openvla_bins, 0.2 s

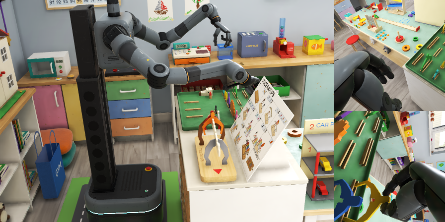R 451 -62 1821, 60 78 16, 35 -44 83, 3, tips 17 32 124, 25 60 125, 6 44 75, -13 40 66. L 325 -403 2264, -16 97 16, -93 -21 31, 42, tips 17 -17 124, 26 -76 125, 6 -76 124, -13 -40 66. Base. Camera 814, -6 -91 -40

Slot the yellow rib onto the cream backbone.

127 115 122 128 128 128 0 129 129 127 128 127 127 128 128 128 128 128 128 128 128 128 128 128 128 112 128 128 128 128 128 128 128 128 128 128 128 128 128 128 128
